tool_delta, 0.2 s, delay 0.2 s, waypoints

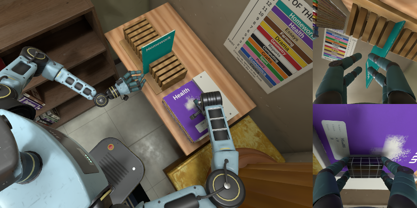R 261 836 249, 21 97 16, -60 0 80, 67, tips 19 -41 131, 19 42 132, -19 42 132, -19 -41 132. L -49 829 408, 83 1 55, -52 35 78, 13, tips 18 15 131, 19 -14 131, -19 -14 131, -19 14 131. Base. Camera 1724, 3 95 31, 100 -3 0

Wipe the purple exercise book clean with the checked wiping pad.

R517522480500499500485t500518498i499468494m501468494r501531494 L487529501500498523501t500500500i500500500m500499500r500501501 B500500500
